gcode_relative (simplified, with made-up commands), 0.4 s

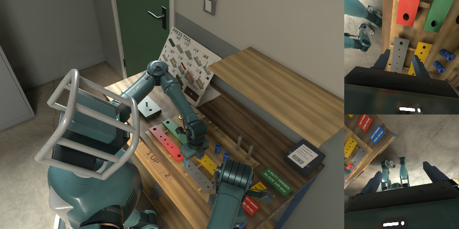R 375 -181 337, 0 0 -100, 0 -100 0, 110. L 379 182 90, -1 3 -100, 90 44 1, 61. Base. Camera 194 -481 1055, 10 70 -71, 99 -14 0

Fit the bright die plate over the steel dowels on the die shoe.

T2 G91 G1 X15.3 Y-34.4 Z-25.6 A-1.2 B-0.3 C1.4 S60.5
